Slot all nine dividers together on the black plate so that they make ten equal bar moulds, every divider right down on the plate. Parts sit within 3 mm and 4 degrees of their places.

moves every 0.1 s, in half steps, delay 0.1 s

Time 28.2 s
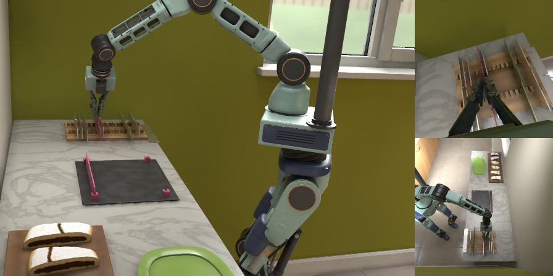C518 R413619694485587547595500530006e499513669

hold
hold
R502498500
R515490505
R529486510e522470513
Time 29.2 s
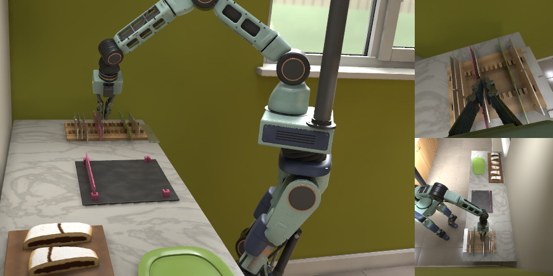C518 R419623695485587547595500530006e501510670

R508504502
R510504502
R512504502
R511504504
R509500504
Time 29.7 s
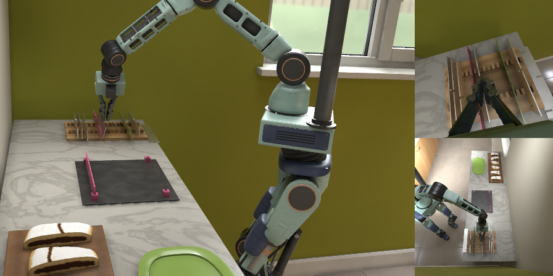C518 R421623696485587547595500530006e502509670

R506492501
R500484500
R481476494
R466476489
R462490488
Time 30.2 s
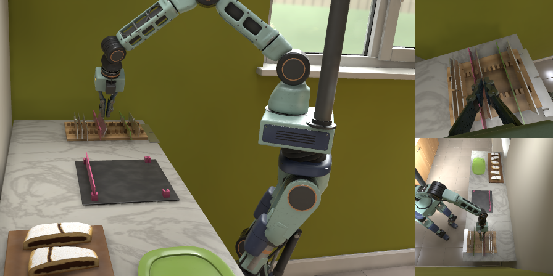C518 R420619695485587547595500530006e503508670

R467502491
R481506494
hold
hold
hold
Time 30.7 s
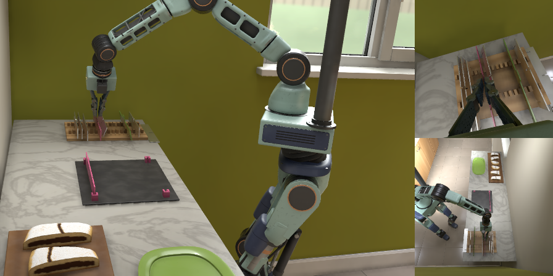C518 R414619694485587547595500530006e500513669

R500500502498500500500
R500500500498500500505
R500500500
hold
R498504500
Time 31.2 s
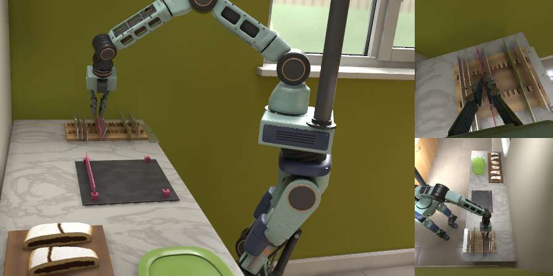C518 R414619694485587546595500530011e500513670

R498512500
R496526499
R496536499
R496536499
R498526500
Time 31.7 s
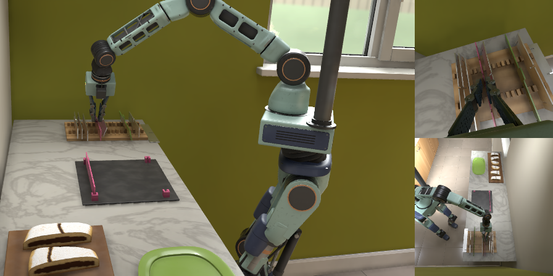C518 R413625694485588546595500530011e498516669

R498514500
R500506500
hold
R500500500500500500489
hold
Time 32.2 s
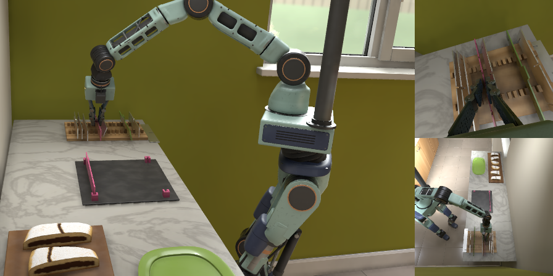C518 R413628694485587546595500530011e497518669

R500500500
hold
R498496498
R498482498
R498464500e510482510
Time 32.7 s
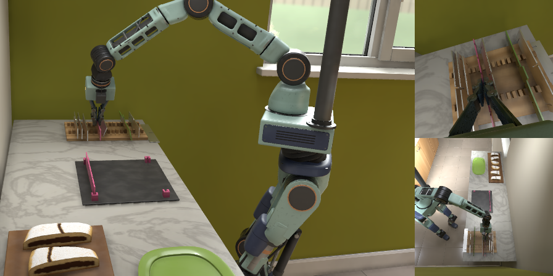C518 R413628694486587546595500530002e497518669

R498448500
R503440495
R519438469
R537444442
R549462424
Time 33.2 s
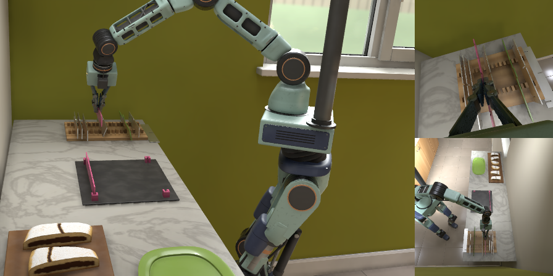C518 R416613689485588546595501530002e501510669

R555478415
R557486412
R558490410
R555494411e523478470
R556498410
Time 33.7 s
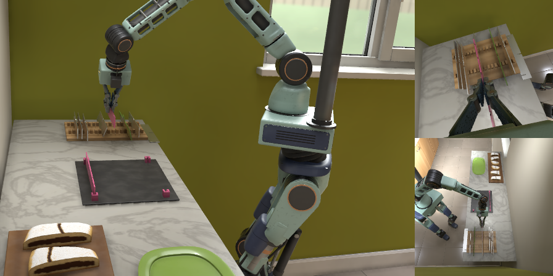C518 R431608666485587546595501531002e510498658

R558498410
R558502410
R557504412
R558506410
R556506410
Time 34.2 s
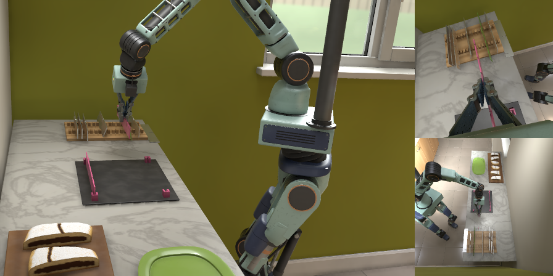C518 R446608642485587546595500530002e516494648

R555508411
R558512410
R558512410e503508464
R555516411
R555520413
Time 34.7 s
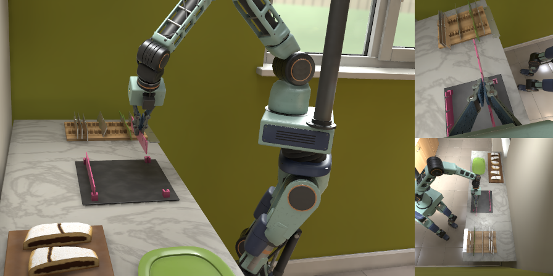C518 R462611618485587547595500530002e519494637

R555524413
R552528417
R546538426498500500500
R535540442
R522534466
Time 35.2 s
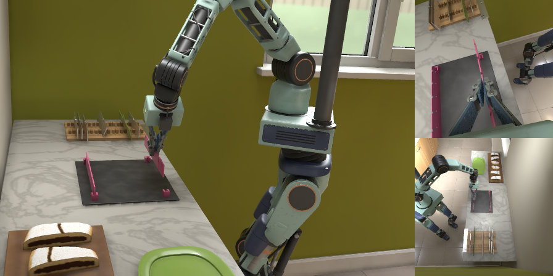C518 R475619596485587547595500530002e519500624

R509524486
R502512498
hold
hold
hold
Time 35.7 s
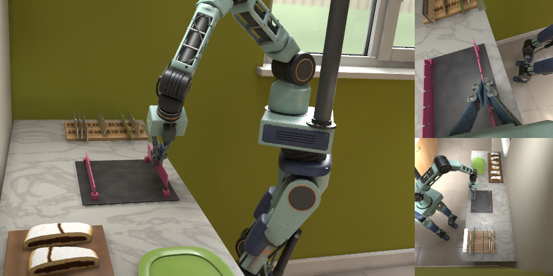C518 R477623594485587546595500530002e518503620

R499504496
R499510494502500500500
R501514494
R500514498
R500516502
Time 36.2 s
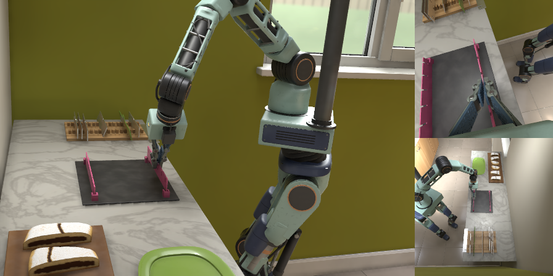C518 R477626592485587547595500530002e518505618

R500520500
R500524498
R500524498
R500518500
hold
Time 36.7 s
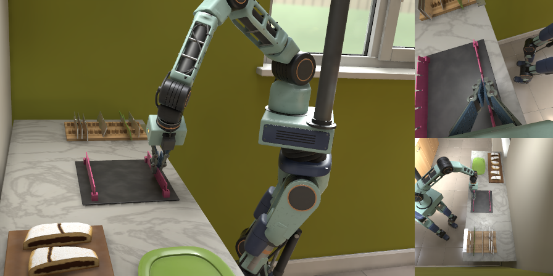C518 R477629593485586548595500530002e516508617

hold
R500506498
R500502500498500498510
R500500500498500500509
Re494498509
R500498500498500500500
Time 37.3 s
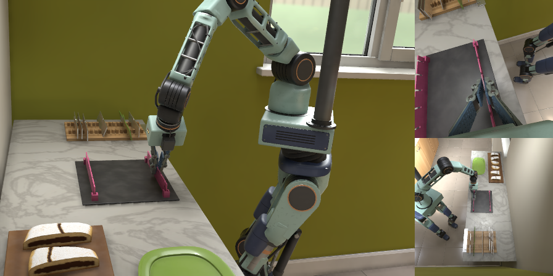C518 R477630593485587547595500530011e517508616

R498494500
R500468500
R501440504498500500500
R496438530487496493500
R488454557477490485500
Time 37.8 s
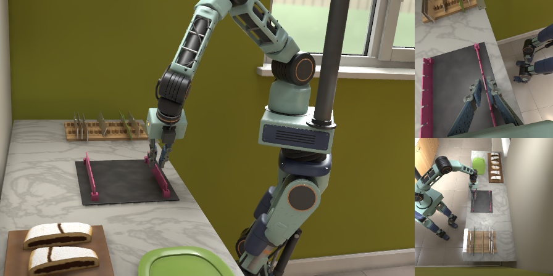C518 R477623593485587546595500530015e518503620

R475472581468488485500
R465484587465488491500
R460490594464490497500
R455494599465490503500e523466615
R454496603465492511500e528474612
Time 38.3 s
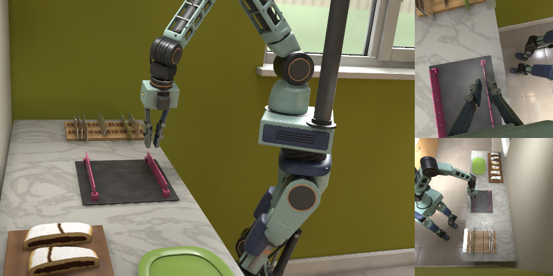C518 R470615613490598519592502540015e522488648

R455500605466494515500
R465502607469496522500
R473504609474498527500
R484506613477502530500
R495510613481504531500
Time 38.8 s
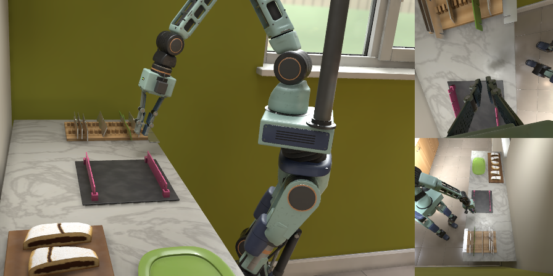C518 R460615641473596488587529540015e532483675

R504512615485506534500
R513514611487508534500
R522516611489510532500
R526516610491510531500e535526577
R531518607495510532500e531534574
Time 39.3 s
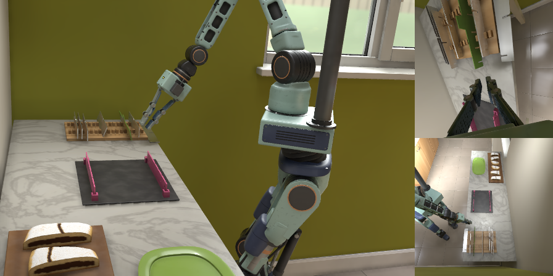C518 R462618671445580477575560529015e543486700

R535524605495512532500e531548584
R533530605497514532500e531564594
R530536600498514530500e534578599
R525544587498512528500e531592594
R518552571499512524500e525600585
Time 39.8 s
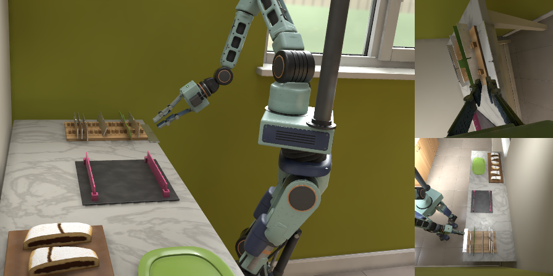C518 R470625698422559481556580519015e552501724

R509546543500510518500e514584560
R504534519499506512500
R501518504
hold
hold
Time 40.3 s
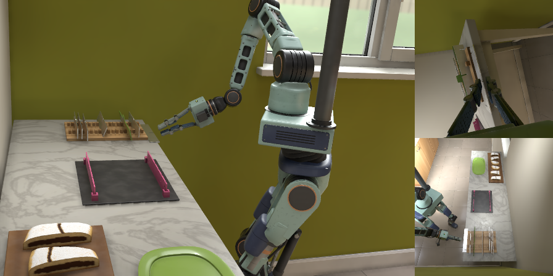C518 R473635709412546486544589514015e556520739

R489502496
R475504493500502500500
R468506489
R470506490
R477504491500502498500
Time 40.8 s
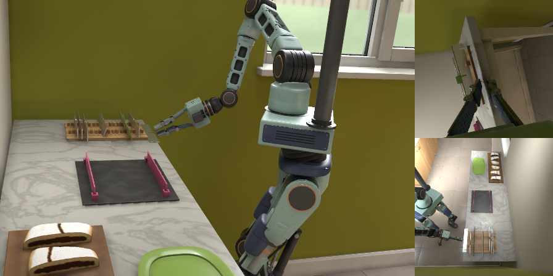C518 R468636708412546487544589514015e552521738

R485502495
R493498496
R496494499
R496490499
R496486499502500500500
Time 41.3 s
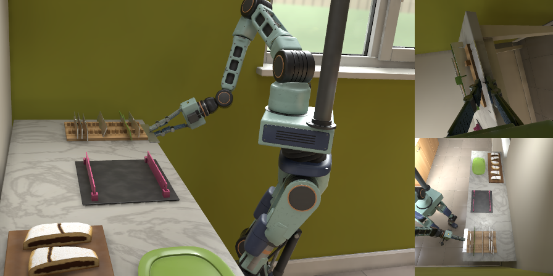C518 R465636706413547488546588513016e549521737

R494484499503502496500
R491484496504504493500
R489484496508506489500
R491488496509508486500
R491492496512508482500
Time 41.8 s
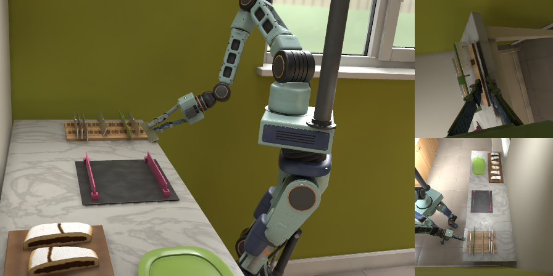C518 R464633706415553492551584516015e546513731

R491492494514510481500
R491494494516512481500
R491496494518512481500
R491496494518512481500
R491496494518514481500
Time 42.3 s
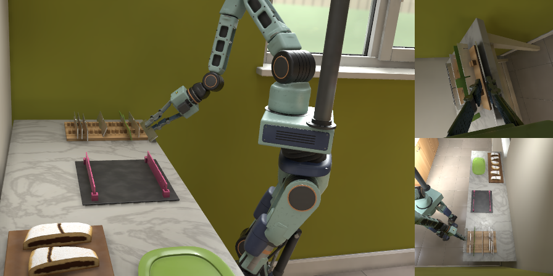C518 R461631704426567507566572521015e534500713

R491496494518512481500
R493498494520512482500
R493498494520510484500
R493500494520510484500
R494500499515508487500
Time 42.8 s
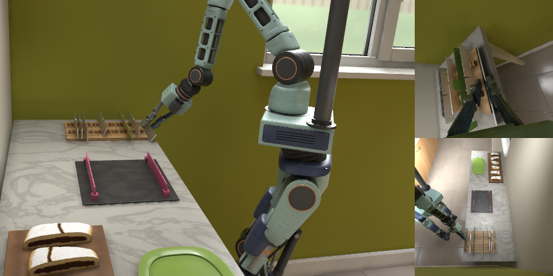C518 R460631703439575527580555525015e523493691

R496500497510506490500
hold
R500500500502500498500
R500500500
hold
